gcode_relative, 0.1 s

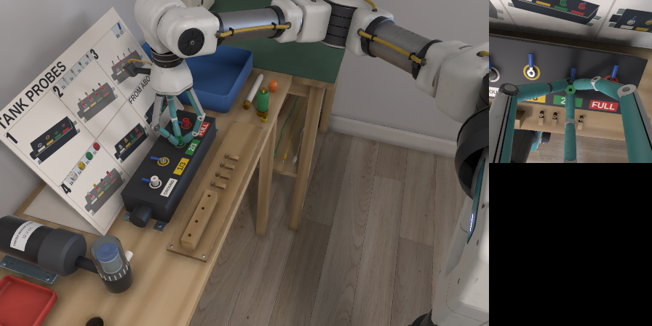R 632 -157 80, 0 0 -100, -24 -97 0, 10, tips 0 -11 199, 10 5 199, -10 5 199. Base. Camera 204 397 741, 29 -61 -73, -90 -44 1

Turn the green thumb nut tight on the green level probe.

G91 G1 X0.0 Y0.0 Z0.0 A0.0 B0.0 C12.4 S0.0
M100 (thumb) 0.0 -3.1 0.6
M100 (index) 3.5 2.1 1.0
M100 (middle) -3.1 2.0 1.0
